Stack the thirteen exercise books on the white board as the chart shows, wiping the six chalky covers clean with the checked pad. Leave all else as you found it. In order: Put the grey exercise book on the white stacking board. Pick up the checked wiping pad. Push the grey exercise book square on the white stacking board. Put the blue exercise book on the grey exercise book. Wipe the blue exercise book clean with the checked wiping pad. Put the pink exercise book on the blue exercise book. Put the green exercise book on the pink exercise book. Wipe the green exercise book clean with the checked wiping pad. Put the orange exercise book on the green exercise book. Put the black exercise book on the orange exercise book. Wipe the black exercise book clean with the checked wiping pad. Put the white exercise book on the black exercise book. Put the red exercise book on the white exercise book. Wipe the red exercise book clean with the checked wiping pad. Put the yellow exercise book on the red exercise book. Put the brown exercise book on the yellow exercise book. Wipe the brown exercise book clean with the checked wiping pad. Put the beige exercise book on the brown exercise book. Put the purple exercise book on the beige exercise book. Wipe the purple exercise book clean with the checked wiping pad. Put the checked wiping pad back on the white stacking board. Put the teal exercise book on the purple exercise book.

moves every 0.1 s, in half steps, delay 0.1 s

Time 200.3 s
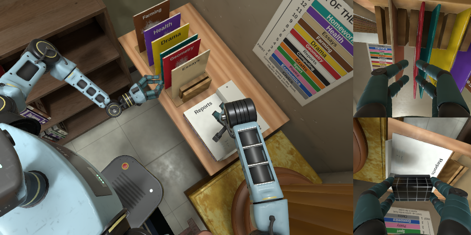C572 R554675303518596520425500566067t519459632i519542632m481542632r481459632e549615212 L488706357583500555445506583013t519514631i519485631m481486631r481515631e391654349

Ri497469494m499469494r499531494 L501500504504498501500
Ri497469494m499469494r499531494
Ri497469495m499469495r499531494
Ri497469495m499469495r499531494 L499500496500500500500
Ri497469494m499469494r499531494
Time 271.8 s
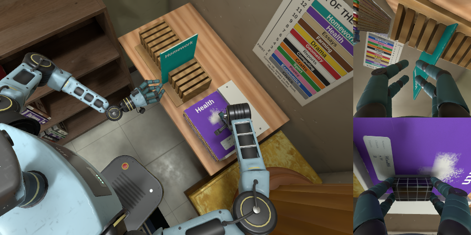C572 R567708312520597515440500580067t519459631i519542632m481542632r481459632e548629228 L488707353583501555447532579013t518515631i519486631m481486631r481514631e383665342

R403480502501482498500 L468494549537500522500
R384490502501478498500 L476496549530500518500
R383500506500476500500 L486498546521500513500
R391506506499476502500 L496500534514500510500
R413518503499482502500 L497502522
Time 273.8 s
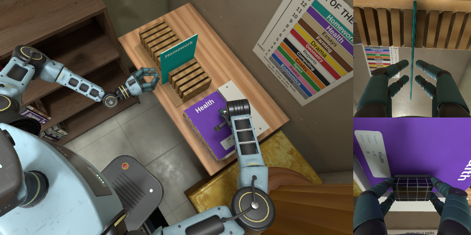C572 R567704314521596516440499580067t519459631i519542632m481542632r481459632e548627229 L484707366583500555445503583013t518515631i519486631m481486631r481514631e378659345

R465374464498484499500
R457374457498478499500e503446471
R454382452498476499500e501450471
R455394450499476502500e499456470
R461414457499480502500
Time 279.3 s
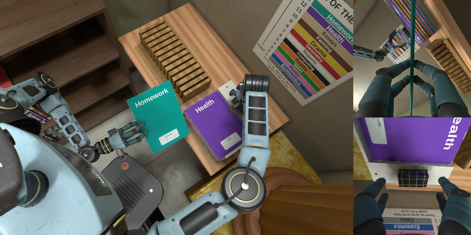C572 R572686325521596517437500578104t518440631i519560631m481561631r481440631e544622237 L477699300588500547471579554000t518508630i519492631m481492630r481508630e383680329

R421436402500480500500 L561496425457506476500e553532464
R423440403499478502500 L573496434457504476500
R430446414499480502500e510472440 L591496455459500477500t500480489i500531478m500530480r500470479
R441456425497484503500e503474455 L610498477458496479500
R456468445497488501500e500482479 L622498504462492480500
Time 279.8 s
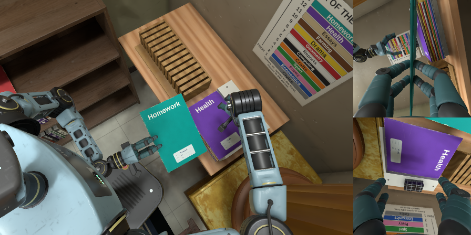C572 R559675309519596520428500569104t518440631i519560631m481561631r481440631e549616219 L490698288589500546485594530000t518508630i519492631m481492630r481507630e394686320

R472480462497492501500 L629500523466490481500
R484490478 L629500538472488483500
L623500542475488486500
L605500539479490487500e567488487
L586500533482492490500
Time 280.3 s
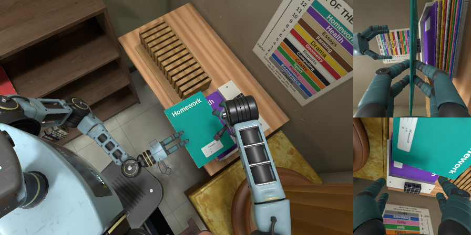C572 R554671304518596520425500566104t518440631i519560631m481560631r481440631e549613212 L516698294585500553496600508000t518508630i519492631m481492630r481507630e410688311

L561500525488494492500
L541502517491496495500
L522500509
hold
hold
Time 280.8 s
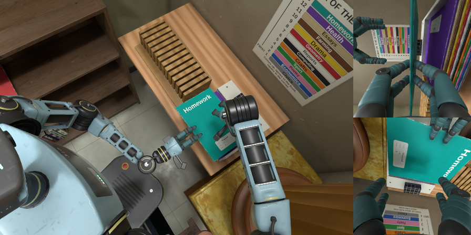C572 R554671303518596520425500566104t518440631i519560631m481560631r481440631e549614212 L527698299582500557500600499000t518507630i519492631m481492630r481507630e419686308

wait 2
Li500532477m500531478
hold
L501504498
hold
L501502498503500499500
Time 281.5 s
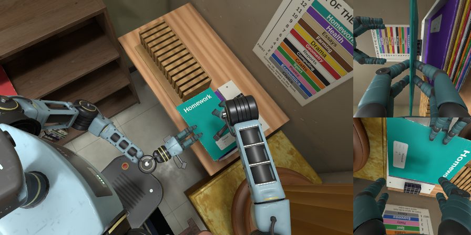C572 R554671303518596520425500566104t518440631i519560631m481561631r481440631e549614212 L527698299583500556500600499000t518507630i519492631m481492630r481507630e419686308

hold
hold
hold
L506512495500502500500
L510526495499502502500
L516546495496502505500
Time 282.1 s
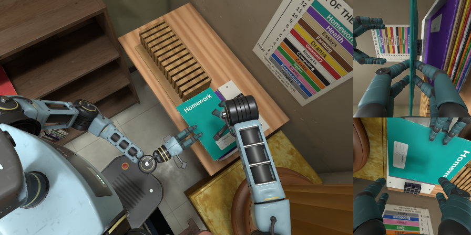C572 R554671303518596520425500566104t518440631i519560631m481560631r481440631e549614212 L527698299583500556500600500000t518507630i519492631m481492630r481507630e420686308

L519560493496502507500
L516566495495502509500
L511566497496504507500t500481490
L505556497496504505500
L503544497t500485493i500526484m500524485r500476486
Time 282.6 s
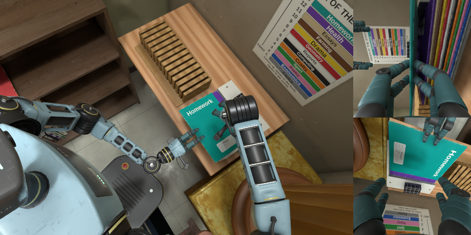C572 R554671303518596520425500566104t518440631i519560631m481560631r481440631e549614212 L530709298583505555496600497000t518507630i519492631m481492630r481507630e422687304

L502528494t500495498i500509496m500509496r500491496
L502516494499502502500t500501500i500499500m500498500r500501500
Lt500503499i500497500m500496500r500503499
Lt500504499i500495500m500495500r500504499
Lt500507500i500492500m500492501r500507500
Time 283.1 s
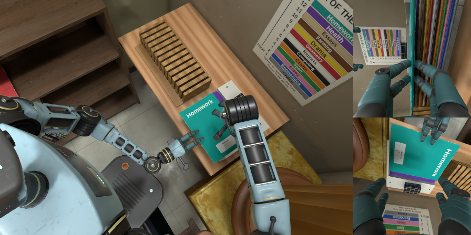C572 R554671304518596520425500566104t518440631i519560631m481560631r481440631e549614212 L530715298584507554495600496005t518511631i519490631m481489630r481511630e422687303

Lt500507501m500495501r500507501
Lt500504501i500496500r500504501
L495502496m500499500
L476502482e487500515
L458498468
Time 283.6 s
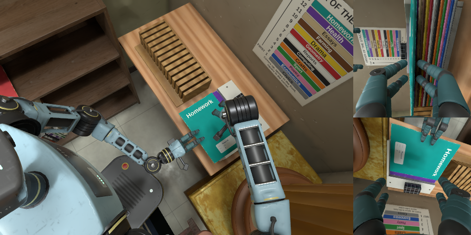C572 R554671303518596520425500566104t518440631i519560631m481560631r481440631e549614212 L530715298584507553494600496018t518517631i519483631m481484631r481517631e422687303

L458482468
L473468479500502500500
L506470502
L535482517
R502502494 L547494523
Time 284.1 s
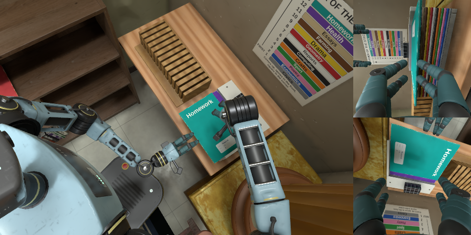C572 R554671303518596520425500566104t518440631i519560631m481561631r481440631e549614212 L525710295585507553494600496018t518517631i519483631m481483631r481517631e419687305

L546498520
L529500513
L515500505
hold
hold
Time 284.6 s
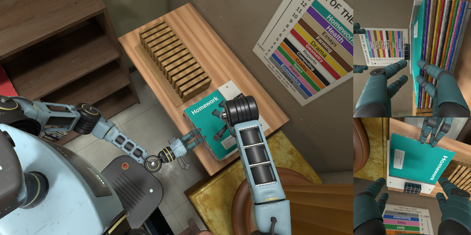C572 R554671303518596520425500566104t518440631i519560631m481561631r481440631e549614212 L532710298584507553494600496018t518517631i519483631m481483631r481517631e422686304

Lr500501501
hold
hold
R501502496 L497500495t500506500i500494500m500494500r500508501
L486500490503502499500t500518500i500482500m500482500r500522500
L469496491t500520500i500480500m500480500r500529499
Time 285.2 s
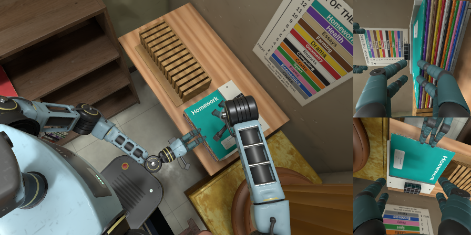C572 R554671303518596520425500566104t518440631i519560631m481561631r481440631e549614212 L532710298584508553494600496020t518518631i519482631m481482631r481517631e422686304

L451490495506502502500m500484500r500519500e460504540
L436484518509502505500r500506500
L426482544514500509500
L418482569518500510500r500497500
L410480581521500513500e408474593
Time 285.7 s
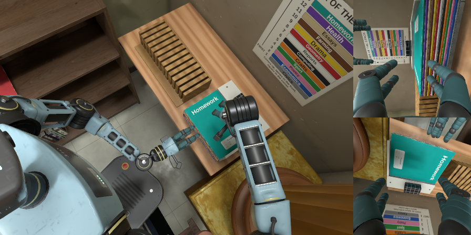C572 R554671303518596520425500566104t518440631i519560631m481560631r481440631e549614212 L521707301585507552491600501059t518538631i519463631m481463631r481540631e411687314

L406478588523502513500e402464595
L403476590525502514500e399454590
L404478588524500511500e400448580
L410480583524500511500
L422482570520500510500
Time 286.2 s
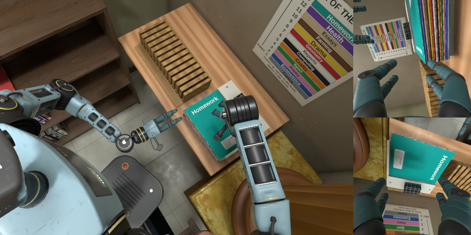C572 R554671303518596520425500566104t518440631i519560631m481560631r481440631e549614212 L504703318585508552482597514059t518538631i519462631m481462631r481538631e395681328

L436486558516500509500
L454488542513500506500
L470492529
L483496514
hold
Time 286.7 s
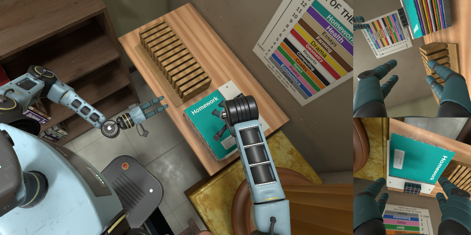C572 R554671303518596520425500566104t518440631i519560631m481560631r481440631e549614212 L491700330585507552477594525059t518538631i519462631m481462631r481538631e381673336

hold
hold
hold
hold
hold
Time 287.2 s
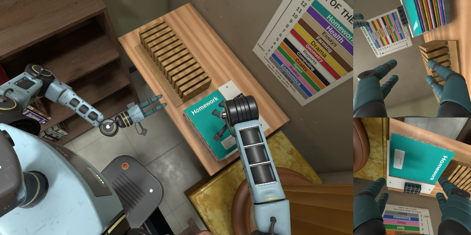C572 R554671303518596520425500566104t518440631i519560631m481560631r481440631e549614212 L490700330585507552477594525059t518538631i519462631m481462631r481538631e381672336

hold
hold
hold
hold
hold
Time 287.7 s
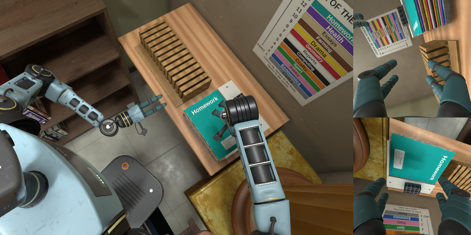C572 R554671303518596520425500566104t518440631i519560631m481560631r481440631e549614212 L490700330585507552477594525059t518538631i519462631m481462631r481538631e381673336

done
